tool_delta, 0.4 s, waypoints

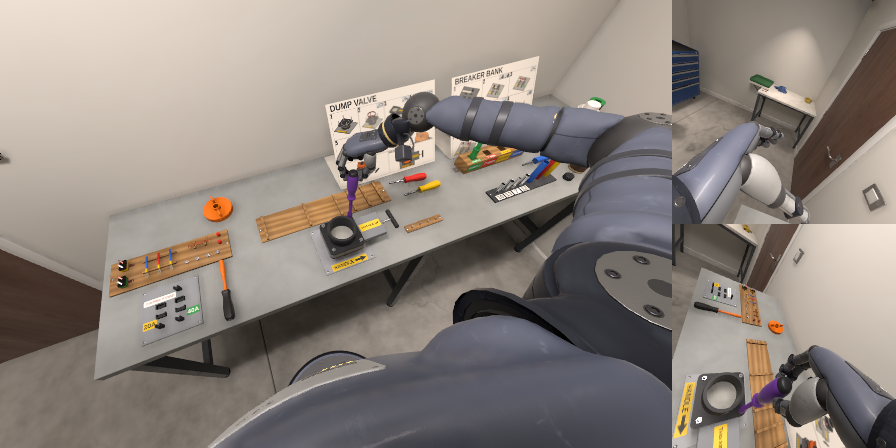R 46 488 462, -8 100 -2, -97 -8 24, 19, tips 13 30 124, 24 66 125, 6 63 125, -11 43 56, -22 42 51. L -506 151 99, -65 54 53, 63 0 78, 96, tips 15 12 123, 21 -106 124, 4 -106 125, -13 -107 122, -28 -104 102. Base. Head -22 57. Camera 1614, 0 84 54, 100 0 0

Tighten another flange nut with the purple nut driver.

R501504501502507424485t504526491i497484495m499489495r500500500l500500500 L500500501 E501499
